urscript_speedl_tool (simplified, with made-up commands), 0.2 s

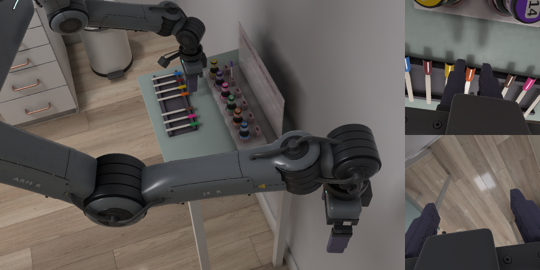R 176 806 415, 0 100 0, -7 0 -100, 94. L -117 1117 1062, -8 100 -2, 26 0 -97, 21. Base. Camera 1162, -6 79 61, 100 7 0

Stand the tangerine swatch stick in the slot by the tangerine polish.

right: speedl(in_tool([0.000, 0.000, 0.000, 0.00, 0.00, 0.00]), a=5)
right: rq_move(0)
left: speedl(in_tool([-0.010, 0.000, 0.019, 0.01, -0.54, 0.05]), a=5)
left: rq_move(198)
set_base([0.000, 0.000, 0.00])
